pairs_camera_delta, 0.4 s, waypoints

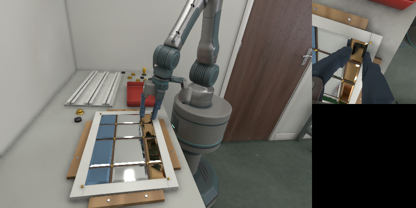R -16 49 691, -22 87 44, 96 12 24, 34. Base. Camera 405, 8 -88 -48

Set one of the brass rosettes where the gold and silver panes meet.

position x=+5 y=-1 z=+0 | base forward=+0 left=+0 turn_left=+0.0
